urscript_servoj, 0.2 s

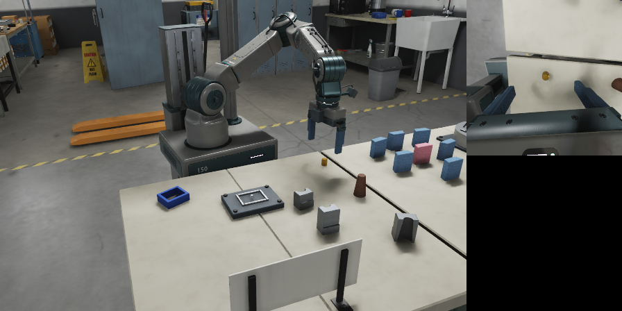R joints -103 62 -91 123 66 77 -111, 352 269 78, -2 1 -100, 100 6 -2, 110. Torso joints 494. Base. Camera 1186 -414 537, -82 37 -43, 43 90 -4
servoj([-1.8037, 1.0893, -1.5886, 2.1546, 1.1521, 1.3499, -1.9382])
rq_move(0)
set_torso([0.494])
set_base([0.000, 0.000, 0.0000])

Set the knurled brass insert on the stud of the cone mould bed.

servoj([-1.8194, 1.1259, -1.5854, 2.1573, 1.1895, 1.3480, -1.9670])
set_torso([0.496])
set_base([0.000, 0.000, -0.0005])
